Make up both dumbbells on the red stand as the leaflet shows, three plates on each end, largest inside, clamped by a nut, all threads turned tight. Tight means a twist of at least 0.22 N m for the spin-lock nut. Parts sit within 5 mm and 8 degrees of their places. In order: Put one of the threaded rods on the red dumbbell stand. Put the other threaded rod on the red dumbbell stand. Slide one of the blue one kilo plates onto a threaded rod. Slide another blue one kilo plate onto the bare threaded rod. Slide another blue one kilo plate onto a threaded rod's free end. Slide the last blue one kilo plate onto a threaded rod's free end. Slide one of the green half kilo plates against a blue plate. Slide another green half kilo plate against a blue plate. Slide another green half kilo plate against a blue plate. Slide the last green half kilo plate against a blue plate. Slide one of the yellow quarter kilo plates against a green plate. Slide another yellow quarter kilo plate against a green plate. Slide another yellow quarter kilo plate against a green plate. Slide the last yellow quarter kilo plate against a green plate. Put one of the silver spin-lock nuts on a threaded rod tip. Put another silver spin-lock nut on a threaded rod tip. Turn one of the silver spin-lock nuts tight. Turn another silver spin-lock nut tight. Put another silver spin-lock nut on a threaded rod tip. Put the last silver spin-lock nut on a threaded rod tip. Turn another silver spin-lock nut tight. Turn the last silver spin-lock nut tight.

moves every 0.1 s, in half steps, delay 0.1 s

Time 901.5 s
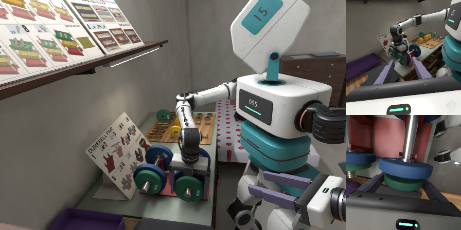C523 R497654403490599503597510477119e503583476 L545603358441530575579500562064e657573324

R503500510
hold
hold
hold
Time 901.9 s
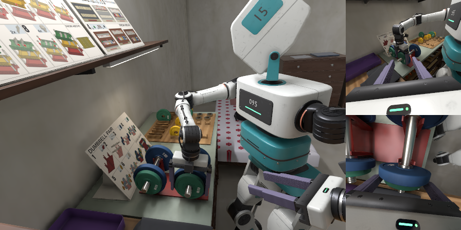C523 R498654406491600503597510477128e502582479 L545603358441530575579500562064e657573324

hold
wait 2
R502480496
R501454490
R502424486
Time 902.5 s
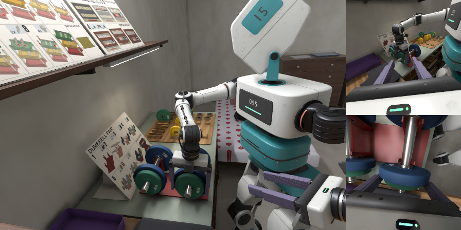C523 R498652406491600503597509477128e502581478 L545603358441530575579500562064e657573324

R503404490
R499404512500500502500
R494418541e494452537
R490442574e487464568
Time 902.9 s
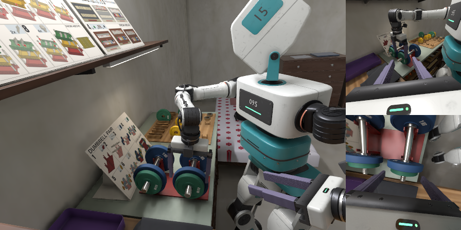C523 R498633405490599503597510477128e502572478 L545603358441530575579500562064e657573324

R487462596500502502500
R486478608
R486486610502500502500
R486492610502500502500
